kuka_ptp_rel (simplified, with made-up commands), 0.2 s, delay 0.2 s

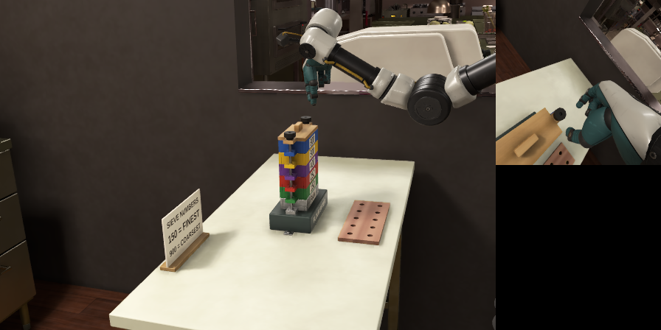R joints 49 23 72 -18 -105 57, 540 -512 1076, 1 0 -100, 17 -99 0, 26, tips 15 18 124, 15 75 126, 7 44 74, -10 40 66, -21 39 59. Torso joints 394. Base. Camera 515 997 1375, 13 -94 -31, -99 -12 -5

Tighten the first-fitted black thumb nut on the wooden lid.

PTP_REL {A1 -2.32, A2 2.29, A3 5.88, A4 4.45, A5 -1.56, A6 -3.21}
GRIP(26.0)
